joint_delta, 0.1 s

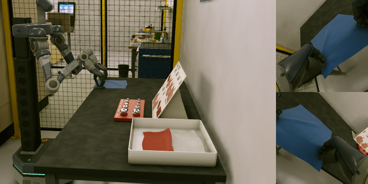R joints 38 33 -65 111 12 -91 34, 481 -121 15, 1 0 -100, 100 5 1, 2, tips 15 38 124, 21 56 125, 4 56 125, -13 57 121, -27 59 110. L joints 31 33 -65 112 9 -92 38, 470 81 15, 2 0 -100, -100 9 -2, 3, tips 16 -38 124, 21 -56 125, 4 -55 125, -12 -57 122, -27 -59 109. Torso joints 538. Base. Camera 816 -2194 554, -2 96 -27, 100 3 2

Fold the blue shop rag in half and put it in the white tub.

R503494496500496502499504t501497501i500500500m499501500r500500500l500500500 L502495497500499499500499t499502500i500500500m500505498r500500500l500500500 B500500500
